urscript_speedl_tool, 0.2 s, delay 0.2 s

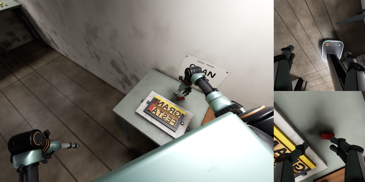R 323 735 487, -1 100 -1, 94 1 35, 56, tips 0 -37 146, 12 36 146, -12 36 147. L -382 674 97, 0 100 0, 91 0 40, 126, tips 0 75 145, 12 -74 147, -12 -74 147. Base. Camera 1676, 0 81 58, 100 0 0

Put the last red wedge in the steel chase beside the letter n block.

speedl(in_tool([-0.001, 0.015, 0.018, 0.00, 0.02, 0.01]), a=5) # right
rq_move(141) # right
set_thumb([0.000, 0.000, 0.000]) # right
set_index([0.000, 0.000, 0.000]) # right
set_middle([0.000, 0.000, 0.000]) # right
speedl(in_tool([0.000, 0.000, 0.000, 0.00, 0.00, 0.00]), a=5) # left
rq_move(0) # left
set_thumb([0.000, 0.000, 0.000]) # left
set_index([0.000, 0.000, 0.000]) # left
set_middle([0.000, 0.000, 0.000]) # left
set_base([0.000, 0.000, 0.00])
